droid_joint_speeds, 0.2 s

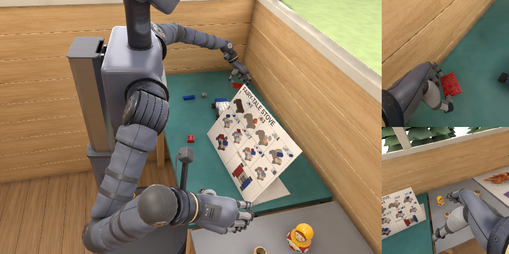R joints -29 38 88 130 -78 99 -142, 259 -441 1143, 30 64 -71, 90 -43 0, 96, tips 15 -12 123, 21 106 124, 4 106 125, -13 107 122, -28 104 102. L joints 45 66 -61 58 120 -48 -47, 545 506 838, -7 -19 -98, -94 34 0, 36, tips 15 -12 112, 15 -81 112, 6 -45 63, -10 -42 56, -22 -42 51. Torso joints 732. Base. Camera 113 -822 1723, 10 74 -67, 99 -9 5

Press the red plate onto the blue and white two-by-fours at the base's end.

[0.00, -0.01, 0.02, 0.00, 0.01, 0.01, -0.01, 0.00, 0.000, 0.000, 0.000, 0.000, 0.000, 0.000, 0.000, 0.000, 0.000, 0.000, 0.000, 0.000, 0.000, 0.000, 0.000, -0.09, 0.45, -0.13, 0.89, -0.24, 0.42, 0.74, 0.79, 0.000, 0.000, 0.000, 0.000, 0.000, 0.000, 0.000, 0.000, 0.000, 0.000, 0.000, 0.000, 0.000, 0.000, 0.000, 0.000, 0.000, 0.000, 0.00]
